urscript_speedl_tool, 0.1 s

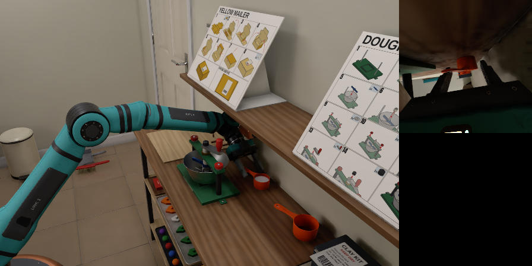R 187 684 1025, 40 56 -73, 88 0 48, 66. Base. Camera 722, -1 45 89, 100 2 0

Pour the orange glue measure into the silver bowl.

speedl(in_tool([0.000, 0.000, 0.000, 0.00, 0.00, 0.00]), a=5)
rq_move(102)
set_base([0.000, 0.000, 0.00])
